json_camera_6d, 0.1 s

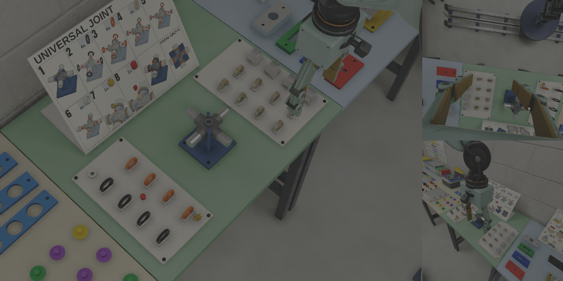R 233 -115 1363, -3 51 86, -68 62 -39, 120. Base. Camera 1359, 3 -51 -86
{"arm": {"position": [0.233, -0.115, 1.363], "rotation": [0.734, 0.595, -0.326, -0.678, 0.623, -0.390], "gripper": 0.120}, "base": [0.000, 0.000, 0.000]}

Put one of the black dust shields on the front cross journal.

{"arm": {"position": [0.184, -0.070, 1.359], "rotation": [0.734, 0.594, -0.330, -0.679, 0.618, -0.396], "gripper": 0.087}, "base": [0.000, 0.000, 0.000]}
